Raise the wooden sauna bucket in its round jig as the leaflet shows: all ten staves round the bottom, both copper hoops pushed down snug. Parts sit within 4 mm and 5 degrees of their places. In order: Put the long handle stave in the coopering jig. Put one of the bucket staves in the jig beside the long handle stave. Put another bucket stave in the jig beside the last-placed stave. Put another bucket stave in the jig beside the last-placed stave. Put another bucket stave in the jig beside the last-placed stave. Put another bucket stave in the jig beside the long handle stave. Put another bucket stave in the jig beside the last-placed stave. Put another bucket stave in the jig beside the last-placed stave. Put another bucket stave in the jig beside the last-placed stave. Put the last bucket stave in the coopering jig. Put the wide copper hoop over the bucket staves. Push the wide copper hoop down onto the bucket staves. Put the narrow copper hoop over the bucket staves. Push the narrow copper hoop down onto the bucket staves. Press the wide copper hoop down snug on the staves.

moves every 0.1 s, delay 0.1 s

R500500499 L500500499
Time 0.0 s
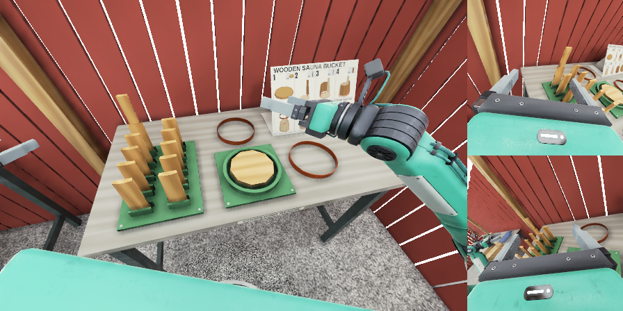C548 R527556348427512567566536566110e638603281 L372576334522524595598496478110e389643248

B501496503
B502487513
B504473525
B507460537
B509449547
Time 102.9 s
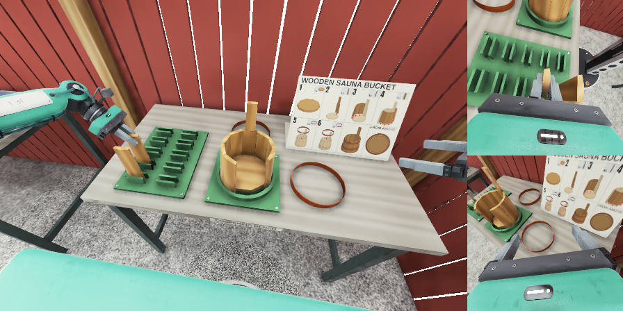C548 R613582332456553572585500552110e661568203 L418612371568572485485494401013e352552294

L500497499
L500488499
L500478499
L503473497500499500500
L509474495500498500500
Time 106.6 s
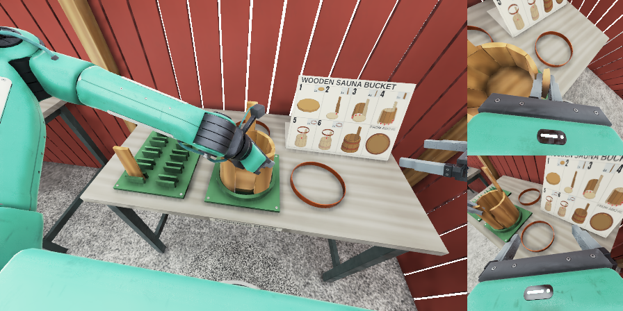C548 R613582332456553572585500552110e661568203 L529601339564572528545494411013e406534338

L498500499
hold
hold
L499500500
hold
hold
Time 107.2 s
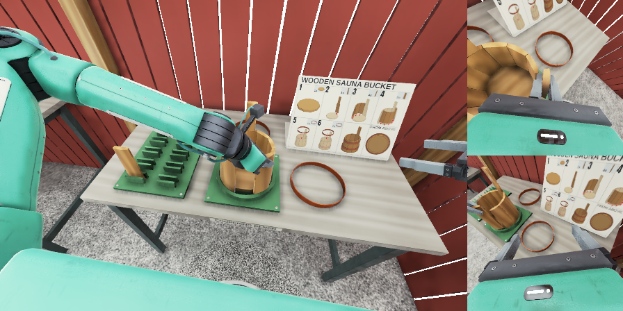C548 R613582332456553572585500552110e661568203 L528601339564572528545494411013e405534338

L497504503500499500500
L495507508499499499500e495504499
L496510508499499499500e497505500
L497510504
L499512500
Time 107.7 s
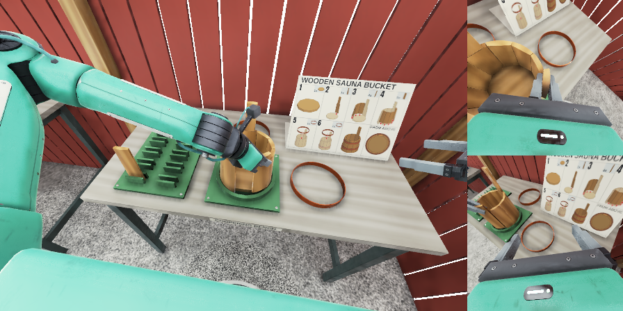C548 R613582332456553572585500552110e661568203 L527604342564571528546493412013e404536338

L499511499
L499511499
L499511499
L499510499
L499509500
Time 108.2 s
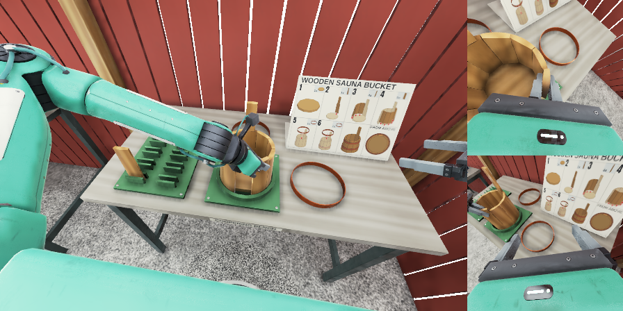C548 R613582332456553572585500552110e661568203 L527610342564572528546493412013e404541339

hold
L499502499
hold
hold
L500500499500500500525
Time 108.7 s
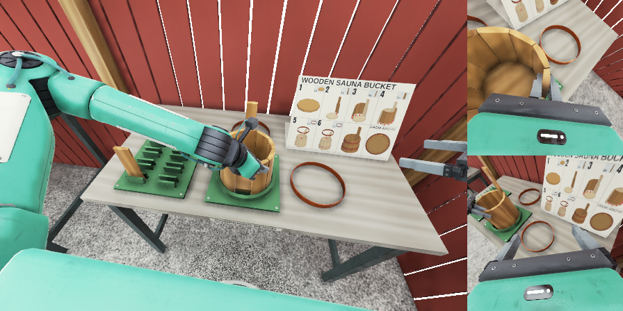C548 R613582332456553572585500552110e661568203 L527612342564572528546493412013e404544340

Le503496500
hold
hold
L497498499
L491489496
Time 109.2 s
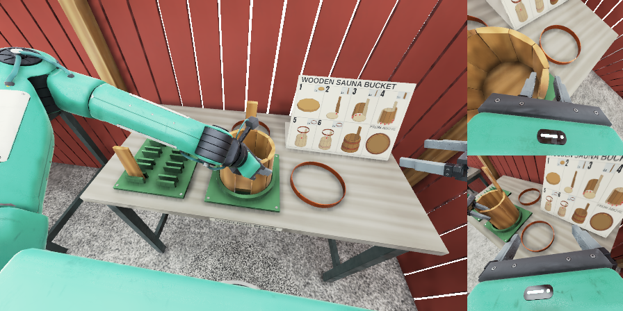C548 R613582332456553572585500552110e661568203 L527612342564572528546493412038e405542340

L485479493
L480473491e479476485
L477474493500501500500
L469477498500504500500
L461481502500506500500
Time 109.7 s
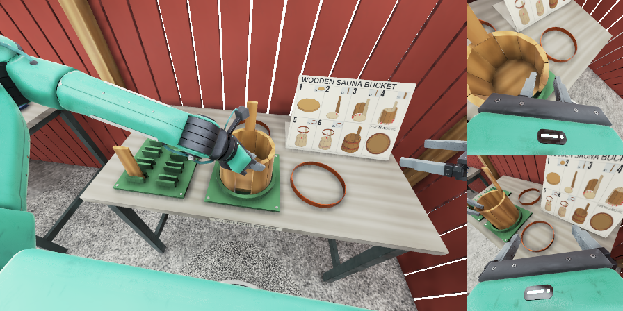C548 R613581332456553572585500552110e661568203 L519602340564571528546493411038e396534334

L453484507500507500500e453481460
L450486509500508500500e453487457
L449487510500509500500e452502456
L449490510500509500500
L448494509500509501500
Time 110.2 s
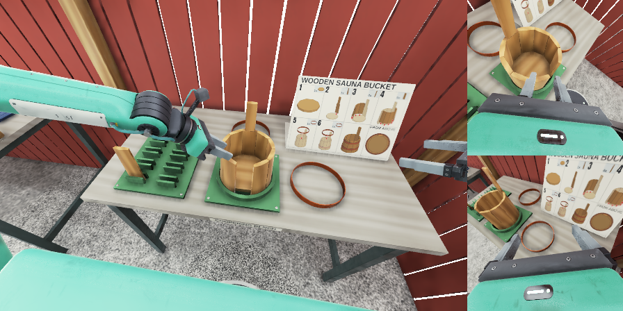C548 R613582332456553573585500552110e661568203 L495594344567571519534493406038e371528313

L448497508500509501500
L447501506500509500500
L447504505500509500500
L447507505500508500500
L447508506501508501500
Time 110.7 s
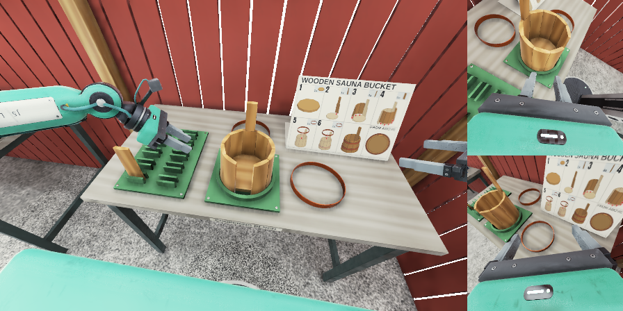C548 R613582332456553572585500552110e661568203 L468593348570571509519493402038e353545292

L447507507501509501500
L447505507500509501500
L446505508500509500500
L447504508500508500500
L447504508500508501500
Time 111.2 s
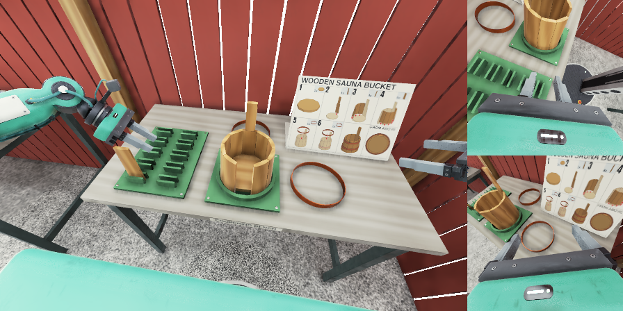C548 R613582332456553572585500552110e661568203 L440596352570571498504494400038e346553278

L447503509500508501500
L448504509501509501500
Re501500500 L451505508500508501500e500497501
L460510507500507501500
L472512505500506501500
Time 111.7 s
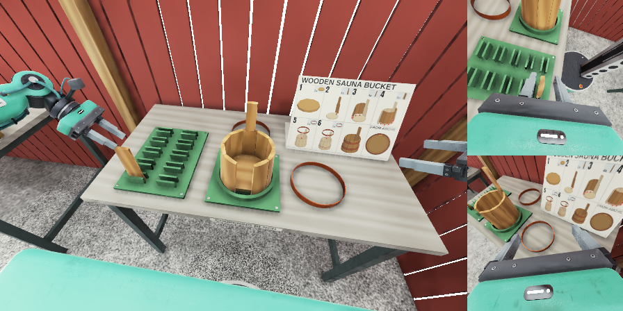C548 R613582332456553572585500552110e661568203 L413598356569571488490494401038e345555275

L487512501
L498506500
L502503499
hold
hold
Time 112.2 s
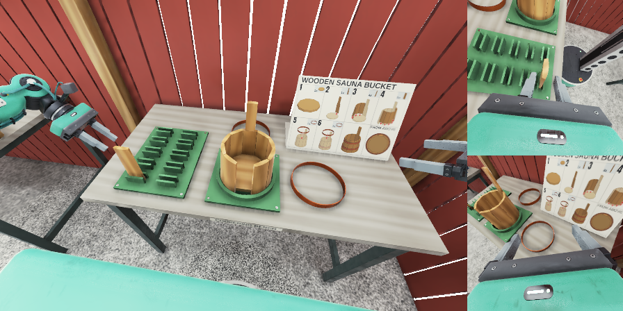C548 R613582332456553572585500552110e661567203 L406602358568572485484494401038e345554276

hold
hold
hold
L501499499
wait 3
L508508497
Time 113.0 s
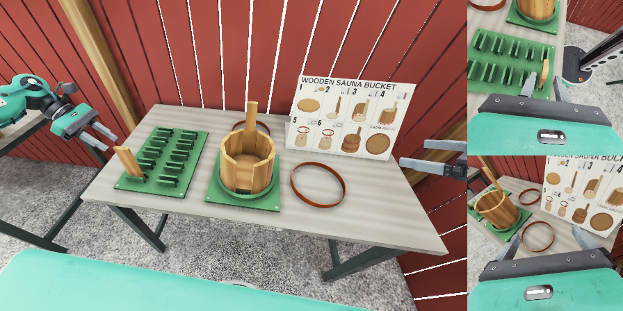C548 R613582332456553572585500552110e661567203 L406602358568572485484494401038e345554276

L516516495
L519520495
L517518495
L514515496
L511511496
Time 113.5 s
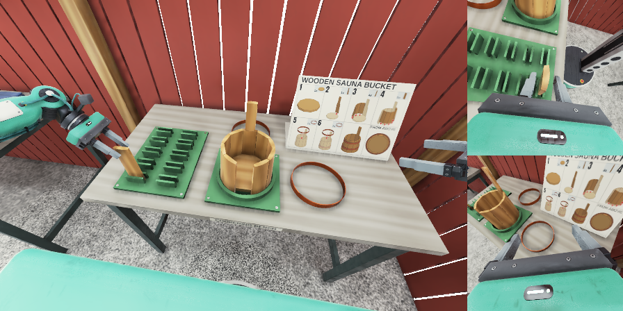C548 R613582332456553572585500552110e661567203 L414610356568572484484493401038e346555278

L506506498
hold
L500500499
hold
L500500499501499500462
hold
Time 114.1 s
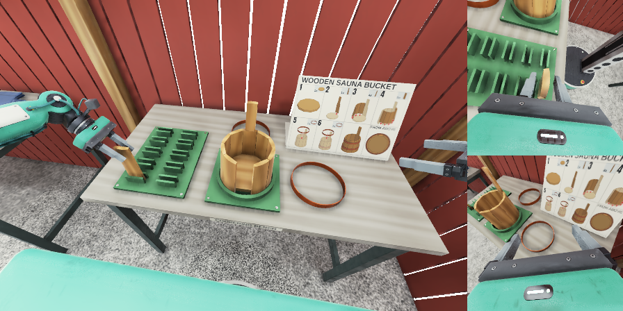C548 R613582332456553572585500552110e661567203 L416612356568572485485494401038e346555279

L500500499500500500500
hold
L500498499
L499488499
L500478499
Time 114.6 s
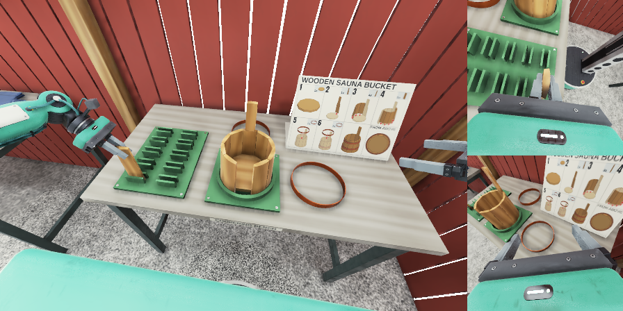C548 R613582332456553572585500552110e661567203 L416610355568572485485494401013e346555278

L504474498
L510475496
L522481492
L535488487
L545494483e503493506
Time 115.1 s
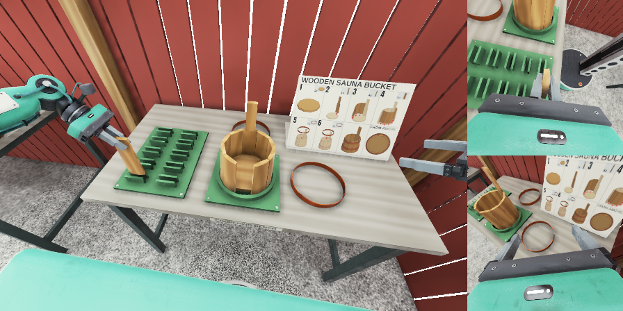C548 R613582332456553572585500552110e661567203 L422600354568572485485494401013e346554277

L550496482
L552496482
L552498481
L553498481
L553498482e512485525
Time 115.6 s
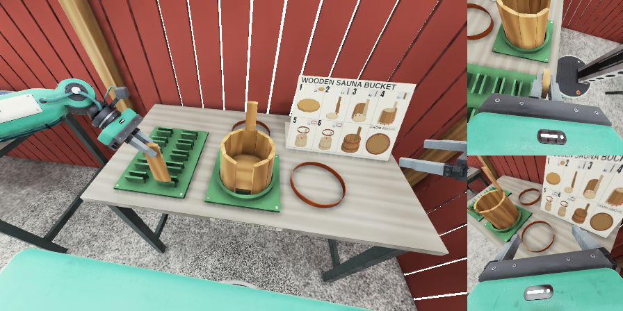C548 R613582332456553572585500552110e661567203 L449598345568572485485494401013e348550284

L553498482
L552496482
L552494483
L553493486e528479538
L554494491e534476541
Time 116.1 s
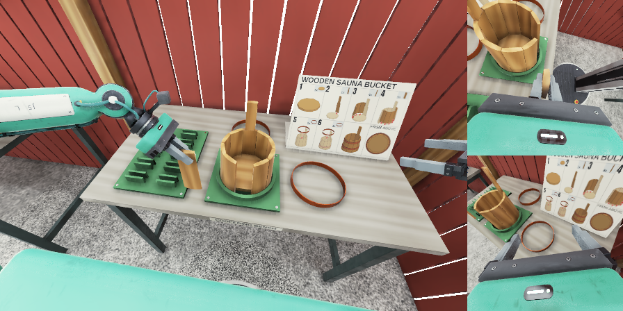C548 R613581332456553572585500552110e661567203 L477596336568572485485494401013e357542299

L555495496e541476543
L553497500e542480540
L550498501e545482537
L545501501e542485531
L538504501e538489525
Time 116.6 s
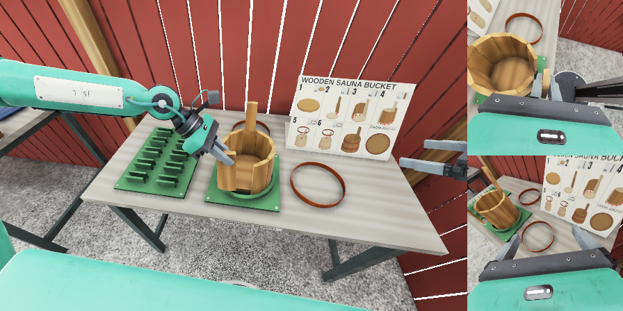C548 R613582332456553572585500552110e661568203 L504595334568572485485493401013e377531320

L526512501e528497519
L514517501e518503513
L505515500e509504507
L500509499
L499503499
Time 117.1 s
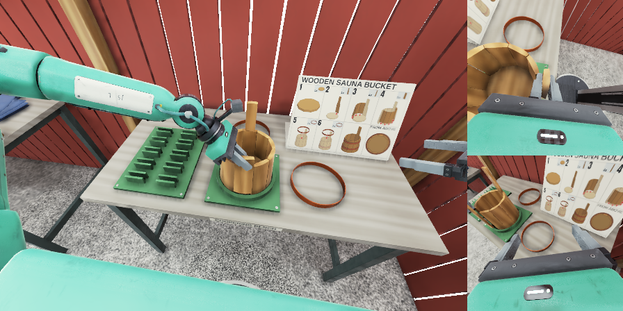C548 R613582332456553572585500552110e661567203 L514600335568572485485494401013e390529329

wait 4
L499500500
hold
hold
hold
L500504503
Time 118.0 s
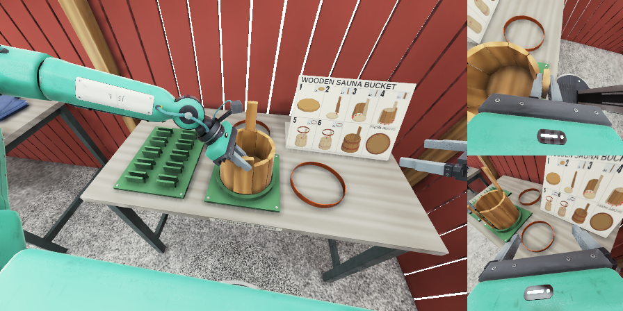C548 R613582332456553572585500552110e661568203 L514601335568572485485494401013e390530329

L502508507
L502511507
L501512504
L500511501
L499511500
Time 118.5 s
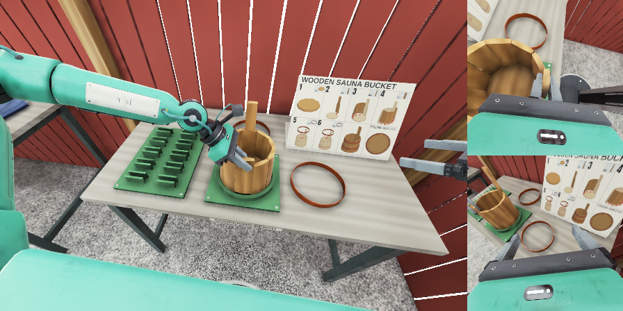C548 R613582332456553572585500552110e661568203 L515606338568572485485494401013e392533331

L499511499
L499510499
L500510500
L500509500
L499506500
